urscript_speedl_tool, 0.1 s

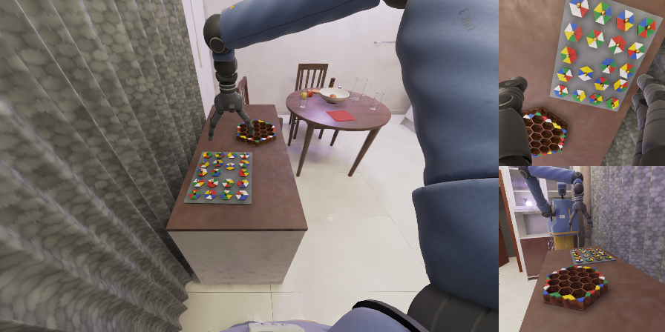R -79 401 656, 0 100 0, -98 0 -17, 152, tips 0 -92 177, 15 90 178, -15 90 178. Base. Head -10 42. Camera 662, 0 67 74, 100 0 0

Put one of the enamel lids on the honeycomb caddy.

speedl(in_tool([0.001, -0.005, -0.001, 0.00, 0.00, 0.00]), a=5)
rq_move(0)
set_thumb([0.000, 0.000, 0.000])
set_index([0.000, 0.000, 0.000])
set_middle([0.000, 0.000, 0.000])
set_base([-0.009, -0.227, 0.30])
set_head([0.00, 0.00])
